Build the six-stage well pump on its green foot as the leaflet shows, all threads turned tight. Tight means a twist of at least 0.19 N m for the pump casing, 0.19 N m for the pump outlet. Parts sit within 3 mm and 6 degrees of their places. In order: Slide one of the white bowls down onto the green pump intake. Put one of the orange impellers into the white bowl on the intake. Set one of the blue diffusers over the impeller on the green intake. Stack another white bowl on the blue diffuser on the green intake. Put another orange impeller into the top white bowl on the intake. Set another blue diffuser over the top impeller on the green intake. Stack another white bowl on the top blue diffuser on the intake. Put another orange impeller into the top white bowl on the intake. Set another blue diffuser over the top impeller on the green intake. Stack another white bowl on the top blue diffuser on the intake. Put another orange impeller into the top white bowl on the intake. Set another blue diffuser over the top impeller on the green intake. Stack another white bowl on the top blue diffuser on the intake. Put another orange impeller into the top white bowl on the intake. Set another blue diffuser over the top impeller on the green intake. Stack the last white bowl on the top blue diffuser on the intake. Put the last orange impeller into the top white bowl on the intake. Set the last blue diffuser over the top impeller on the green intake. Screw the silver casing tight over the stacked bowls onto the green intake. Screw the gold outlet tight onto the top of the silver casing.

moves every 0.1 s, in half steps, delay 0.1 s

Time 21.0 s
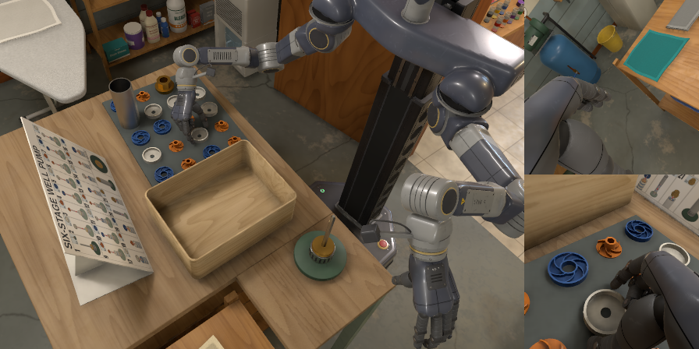C554 R460775487538590480453500412043t515507625i515586625m506544574r490540566l479539560e518752553 L573699319500600500479500598096t515512623i521394624m504394625r487393622l472396602e634685367

hold
hold
R502498502
hold
R503498505
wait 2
R502498500
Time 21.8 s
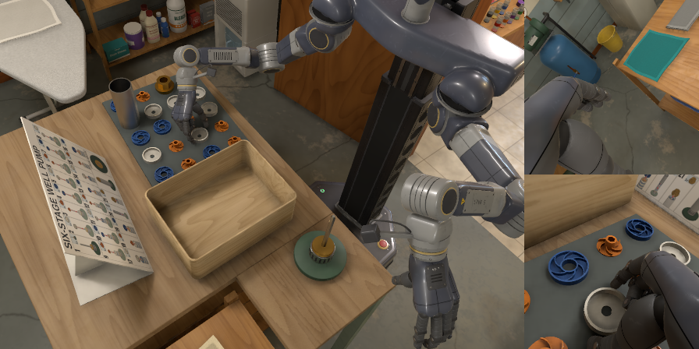C554 R461775488538591480453500412043t515507625i515586625m506544574r490540566l479539560e518752553 L573699319500600500479500598096t515512623i521394624m504394625r487393622l472396602e634685367

hold
Rt500503500i500496500
Rt500511500i500489500
R502502500e499496506
Rt500509500i500495500
R502498502t500501500m500500499l500500499
R502486500t500505499i501492499m500500497r500501498l500501498
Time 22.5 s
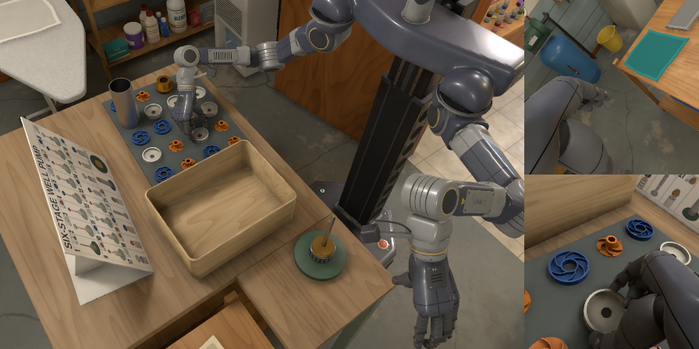C554 R461775488537591480453500411034t515513625i515580626m506544574r490540566l479539560e518752554 L573699319500600501479500598096t515512623i521394624m504394625r487393622l472396602e634685367

R505468497t500509499i501488499r500500497l501500497
R513444486m500500497r500500497l501501497
R525426474t501513498i501488498m500500497r500500497
R543416455i501488498m500500497r500500497l501501498
R558414438m500500497r500500497l500500498e472480495
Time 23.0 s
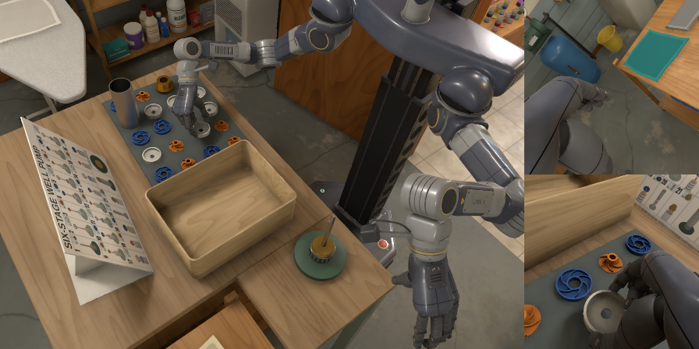C554 R465762483537591480453500412034t515512624i515578625m506544570r490540562l479540556e514749554 L573699319500600500479500598096t515512623i521394624m504394625r487393622l472396602e634685367

R567422423m500500497r500500497l500500498e468480488
R575432414e464482475
R579440411m500500497r500501497l500501498e459482466
R579446411e455478459
R582450409e448472450
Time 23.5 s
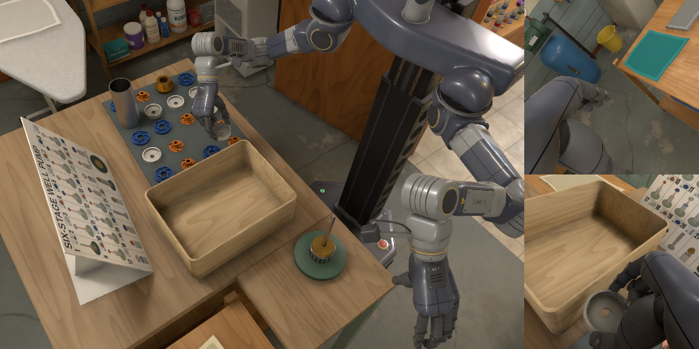C554 R484742460537591481454500411034t515512624i515578625m506544565r490541558l478541553e503743547 L573699319500600500479500598096t515512623i521394624m504394625r487393622l472396602e634685367

R582450407m500501498r500501499l500501498e444466437
R582452407e445460425
R582454407e449452413
R582454407r499501499e455448402
R582456407e462442395
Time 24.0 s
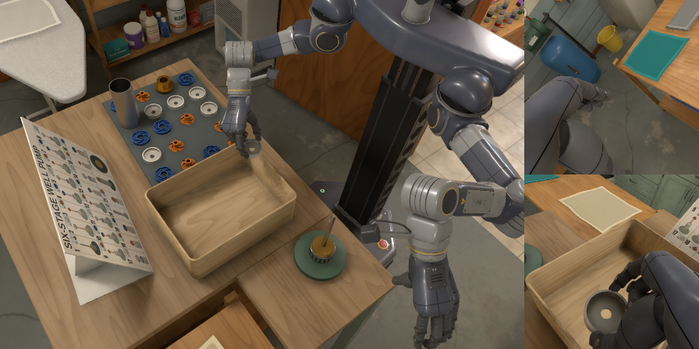C554 R506729434537591481454500411034t515512624i515578625m506545563r490542557l478542551e489731525 L573699319500600500479500598096t515512623i521394624m504394625r487393622l472396602e634685367

R582458407
R584462408
R584468408
R581476411e516452393
R569488423
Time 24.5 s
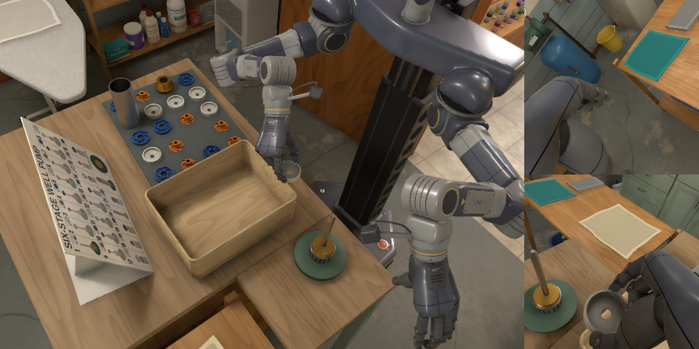C554 R527720410537591481454500411034t515512624i515578625m506545563r490542556l478542551e486719500 L573699319500600500479500598096t515512623i521394624m504394625r487393622l472396602e634685367

R554498441
R535506462
R520508479
R509506494
hold
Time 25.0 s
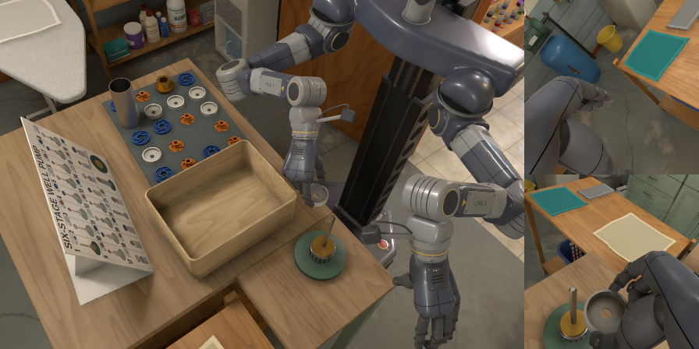C554 R540720395537591480454500411034t515512624i515578625m506545563r490542556l478542551e492713483 L574699319500600501479499598096t515512623i521394624m504394625r487393622l472396602e634685367

hold
hold
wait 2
R497498504
hold
hold
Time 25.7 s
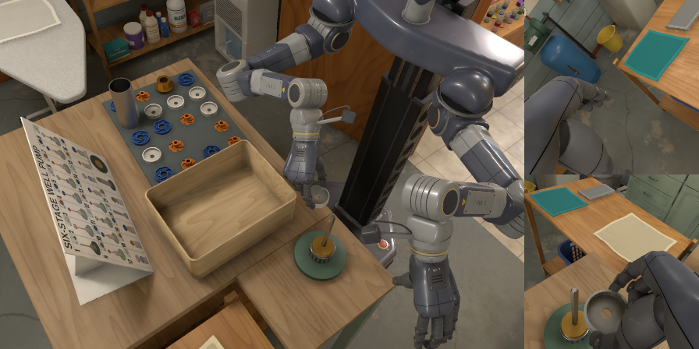C554 R540720395537591480453500412034t515512624i515578625m506545563r490542556l478542551e492714483 L574699319500600501479499598096t515512623i521394624m504394625r487393622l472396602e634685367

hold
R507500495
R517500485
R525500476
R530498471
R530498471e518484469
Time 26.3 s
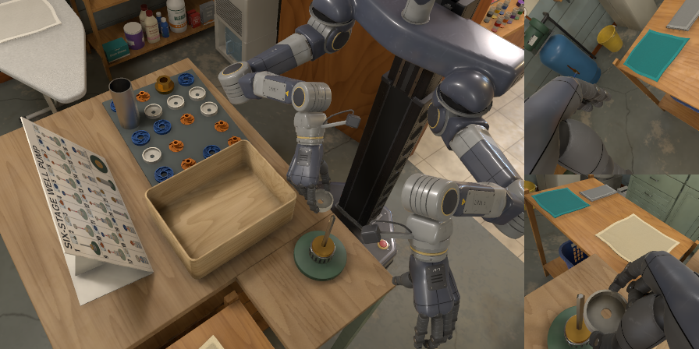C554 R544720390537591480453500412034t515512624i515578625m506545563r490542556l478542551e495712478 L574699319500600501479499598096t515512623i521394624m504394625r487393622l472396602e634685367

R525498474
R520500481
R514502490
R507504497
R502510500
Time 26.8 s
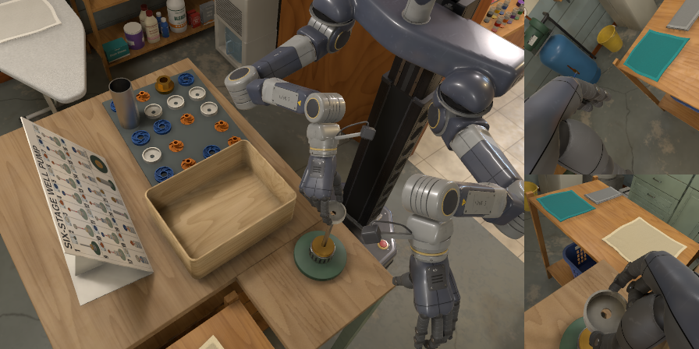C554 R550721384537591480453500411034t515512624i515578625m506545563r490542556l478542551e498710473 L574699319500600501479499598096t515512623i521394624m504394625r487393622l472396602e634685367

R500514502
R499516504
R499522504
R501534504
R499552504e500528512
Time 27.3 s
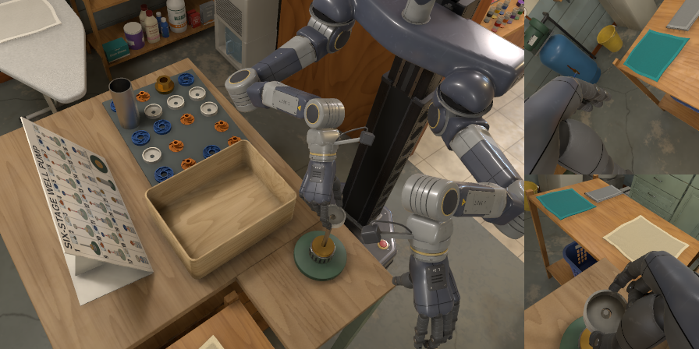C554 R550726384537591480453500411034t515512624i515578625m506545563r490542556l478542551e498715474 L574699319500600501479499598096t515512623i521394624m504394625r487393622l472396602e634685367

R500564502e499534516
R501572504t500512499r500501500e503540517
R499574504e505542519
R499574504e507542520
R502574502e509540518 L501498504
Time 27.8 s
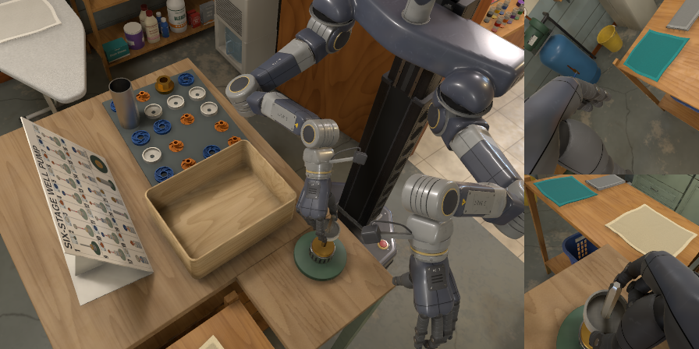C554 R550745384537591480454500411034t516512624i515578625m506545563r490543556l478542551e499726479 L574699319500600501479499598096t515512623i521394624m504394625r487393622l472396602e634685367

R500564502500502500500e507534516
R499550504e506526511
R499534504
R500518502
R500508502
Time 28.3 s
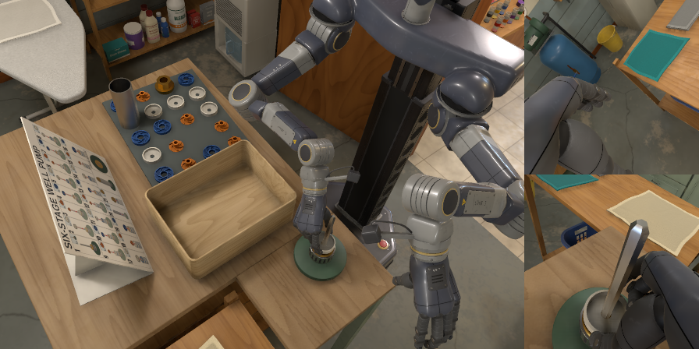C554 R550759384537591480453500412034t515512624i515578625m506545563r490543556l478542551e500732482 L574699319500600501479499598096t515512623i521394624m504394625r487393622l472396602e634685367

hold
hold
R501498504t500509499i501491499
R501496504t500503500i500497500
R499492504t500499500i500501500
R497488506t500498500i500502500
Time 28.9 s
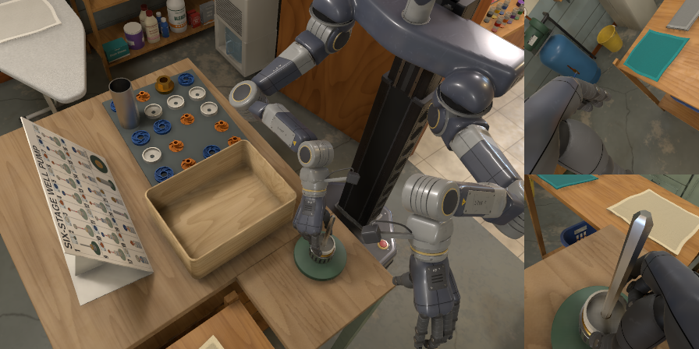C554 R550759384537591480453500412036t515511624i515579625m506545563r490543556l478542551e500732482 L574699319500600501479499598096t515512623i521394624m504394625r487393622l472396602e634685367

R488482512t500497500i500503500
R474476520t500496500i500504500
R457468537t500497500i500506500m500499505r500498503l500498504
R440462552m500498507r500499503l500499503e466490555
R423454565500502500500m500498507r500498506l501498505e461484570
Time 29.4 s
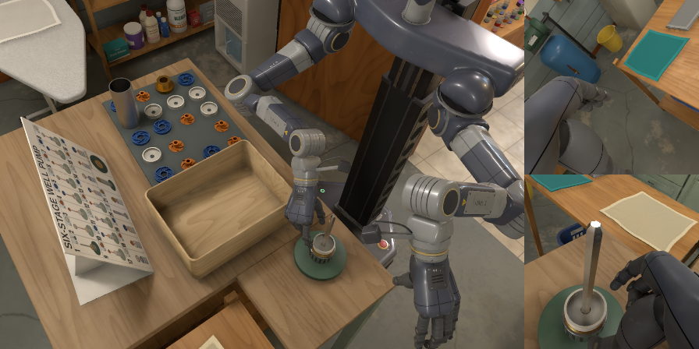C554 R540752391537591480453500412043t515507624i515586625m506543567r490542558l478540553e495731490 L574699319500600501479499598096t515512623i521394624m504394625r487393622l472396602e634685367

R413448574500504500500m500500506l501499503e463484579
R411448577500506500500m500501504e469486582
R409448577500506500500t500501500m500501503r500500502l500500502e475486581
R406452578502506498500r500500502e483490580
R402460580502506498500r500500502l500500502e491492584
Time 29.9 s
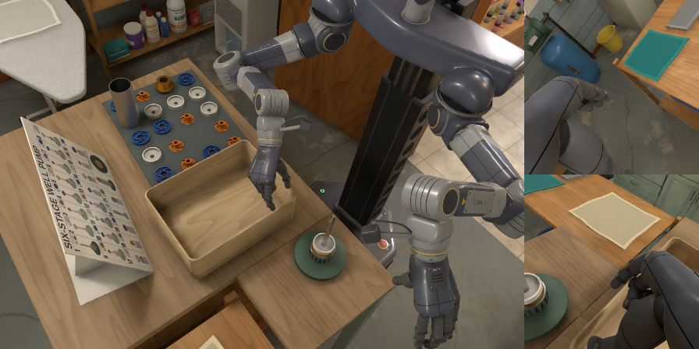C554 R515739412536590478448500415043t515507624i515586625m506543574r490541564l478539557e487727513 L574699319500600501479499598096t515512623i521394624m504394625r487393622l472396602e634685367

R402468582500504500500r500500502e499498585
R402478582500504500500l501500502e506502580
R400490581500506500500e511504575
R400498581500506500500e516506568
R400510581502506500500e521514561
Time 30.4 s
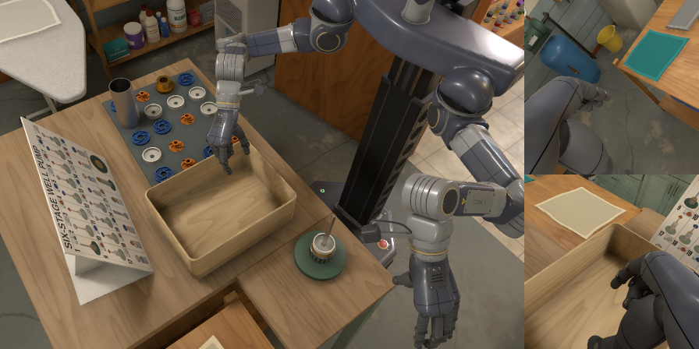C554 R487734434535590476443500418043t515507624i515586625m506544574r490541566l479539560e489728536 L574699319500600501479499598096t515512623i521394624m504394625r487393622l472396602e634685367

R400522581502506500500e525516551
R404534580500506500500e526520545
R407544576500506500500e526520537
R416560568500504500500e526522527
R428570560500504502500
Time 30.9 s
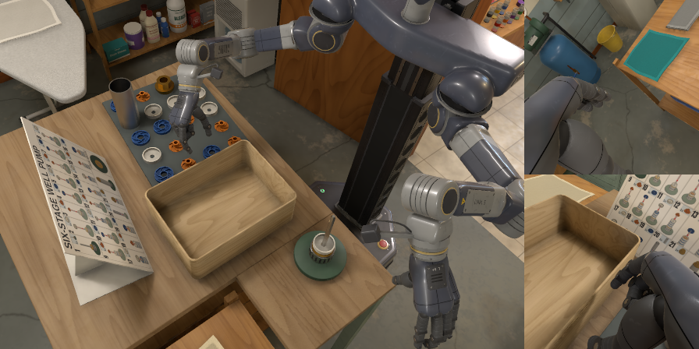C554 R461745454535590474439500421043t515507624i515586625m506544574r490541566l479539560e497734548 L573699319500600501479500598096t515512623i521394624m504394625r487393622l472396602e634685367

R449572544
R469566527
R488550512502502500500
R497532506
R500514502
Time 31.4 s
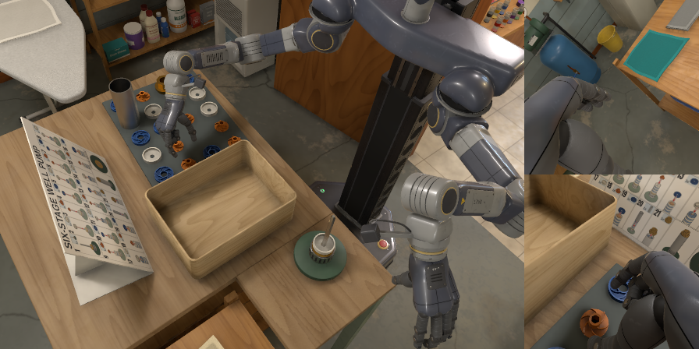C554 R452761461534590474438500422043t515507624i515586625m506544574r490541566l479539560e502740549 L573699319500600501479500598096t515512623i521394624m504394625r487393622l472396602e634685367

hold
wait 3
R504498501
R504498499
hold
hold
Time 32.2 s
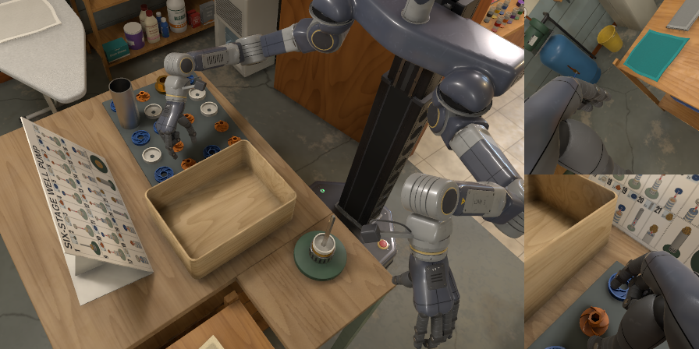C554 R453761461534590474438501422043t515507624i515586625m506544574r490541566l479539560e502740548 L573699319500600500479500598096t515512623i521394624m504394625r487393622l472396602e634685367

hold
R506506499t500508500i500491500
R509514496t500512500i500488500
R509520494t500512500i500488500
R509522496t500510500i500489500
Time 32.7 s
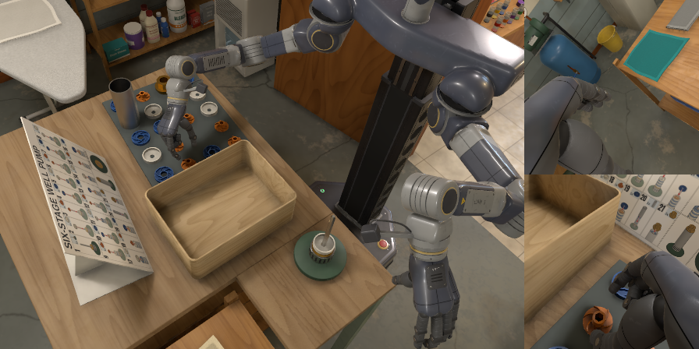C554 R454764460534590474438501422027t515518624i515575625m506543574r490541566l479539560e503742548 L573699319500600500479500598096t515512623i521394624m504394625r487393622l472396602e634685367

R507524497t500508500i500495500e506506501
R504524499t500501500i500495500
R502522500t500502500
R502524500
R502520500t500507499i500493499m500500498r500500499l500500498
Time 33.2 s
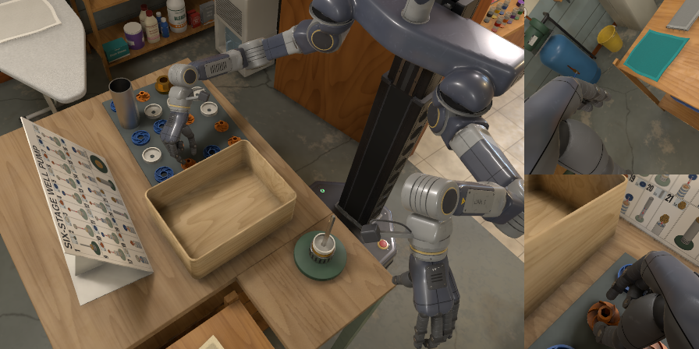C554 R455771459534590474438501422017t515524624i515568626m506543574r490541566l479539560e505745548 L573699319500600500479500598096t515512623i521394624m504394625r487393622l472396602e634685367

R502516500t500501500i500498500m500500501r500499500l500499500
R502508502t500504499i500495499m500500499l500500499
Rt500499500i500503500m500500501r500500501l500500501
hold
hold
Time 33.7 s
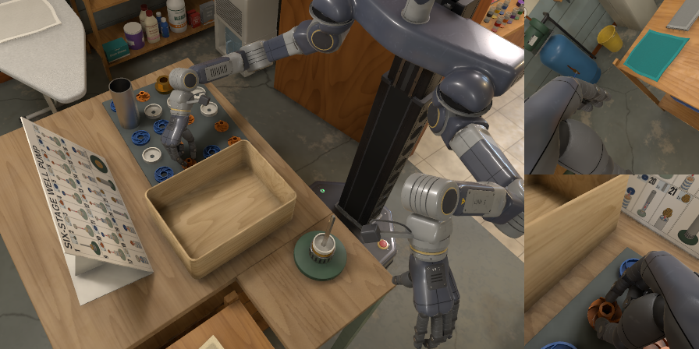C554 R455773459534590474438501422013t515527624i516566625m506543574r490540566l478539559e506746547 L573699319500600501479500598096t515512623i521394624m504394625r487393622l472396602e634685367

R502500500t500502500i500497500
R502502500t500510500i501490500
Rt500503500i500497500r500500499
R502498502i500499500r500499500
R502484502t500501500i500497499
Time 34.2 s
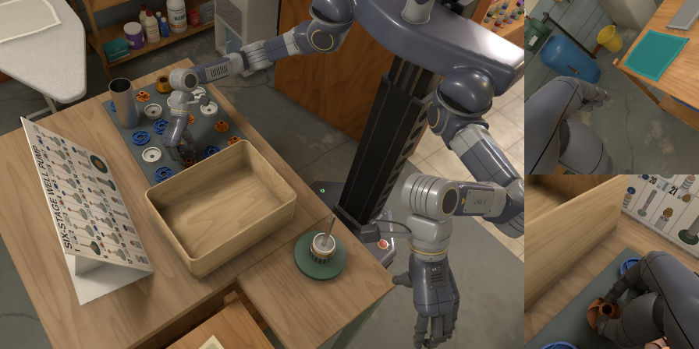C554 R455773459534590474438501422008t515531624i516562625m506543574r490540566l478539560e506746547 L573699319500600501479500598096t515512623i521394624m504394625r487393622l472396602e634685367

R502468500t501506499i501492498m500500498r500500498l501500498
R505446497500498500500t501511497i501489496m500500497r500500497
R509424494i501490497m500500497r500500497l501500497e473468503
R521404488500498500500t501511497m500500497r500500497e467458504
R535392478500496500500t501510497m500500497r500500497l501500497e462452497
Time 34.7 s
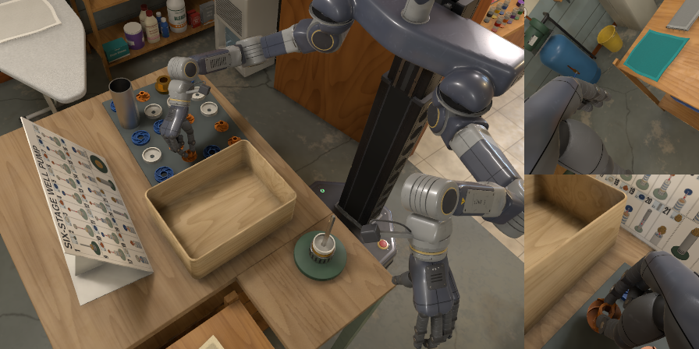C554 R457757457534591474439501421004t515532624i516559625m506544571r490540563l479539557e501739548 L573699319500600500479500598096t515512623i521394624m504394625r487393622l472396602e634685367

R550394462500496500500i502490497m500500497r500500497e462454487
R566406451500496500500m500500497r500500497l500500498e464458477
R578422439498494500500m500500497r500501497l500500498e465464469
R588438433498494500500e467466459
R594454430500494500500m500500497r500501498l500501498e469470449
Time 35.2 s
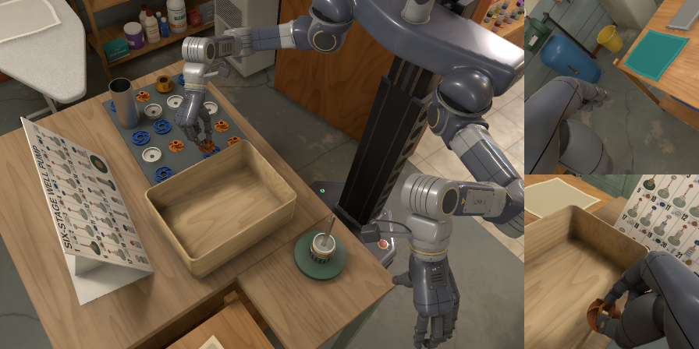C554 R475733443535591476442500418004t515532624i516559625m507544566r490540558l479539553e491728542 L573699319500600501479500598096t515512623i521394624m504394625r487393622l472396602e634685367

R597464428500494500500e472474442
R599470427e474472432
R599474425500496498500m500501498r499501499l500501499e475470424
R599476425500494498500e479466415
R599476425498494500500e486466410
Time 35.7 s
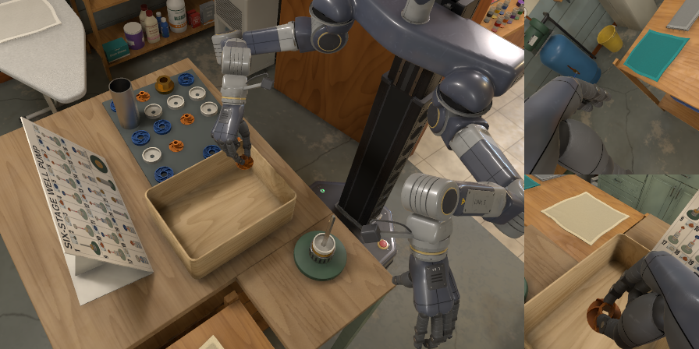C554 R502725422536591478446501416005t515532624i516559625m507545563r490541557l478541551e484719522 L574699319500600500479500598096t515512623i521394624m504394625r487393622l472396602e634685367

R599478425498496500500r500502499l500501499e495466404
R601478427498496500500e505464397
R601480427500494500500e514462393
R599484427e524466393
R597486426498496500500e533472398
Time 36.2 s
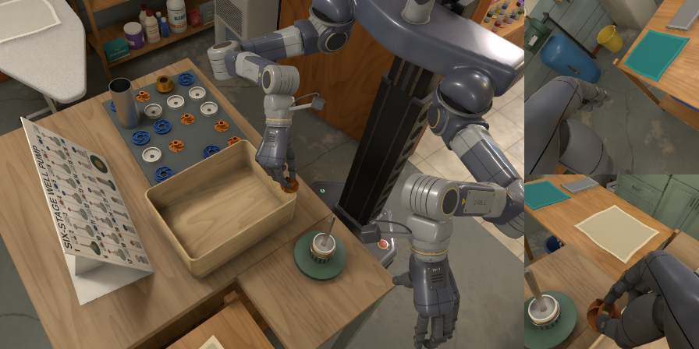C554 R530720401537591480450501413005t515532624i516559625m507545563r490543556l478542550e486709494 L574699319500600501479500598096t515512623i521394624m504394625r487393622l472396602e634685367

R592490431e539476408
R577496445498498500500e538480426
R559500458e532486445
R540500473
R523500486
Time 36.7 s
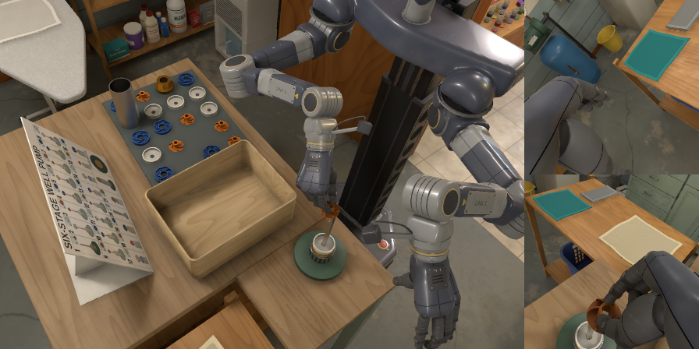C554 R549719386537591480452500412005t515532624i516559625m507545563r490543556l478542550e495703475 L574699319500600501479499598096t515512623i521394624m504394625r487393622l472396602e634685367

R511500496
hold
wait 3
R499500504
R499500506t503509498
hold
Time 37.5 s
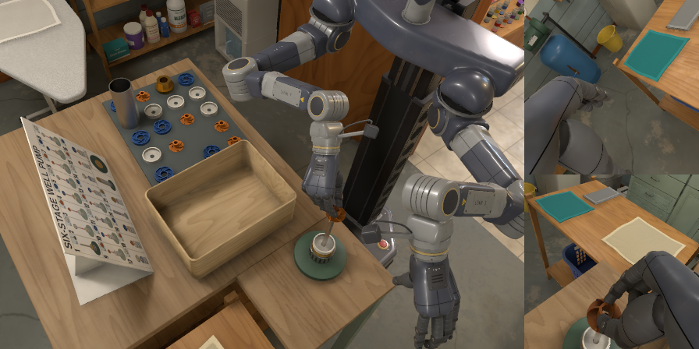C554 R550719385538590480452500412005t515532624i516559625m507545563r490543556l478542550e496703474 L574699319500600501479499598096t515512623i521394624m504394625r487393622l472396602e634685367

hold
hold
R500500502500506502500
R500500502499514504500
R499498504499518504500
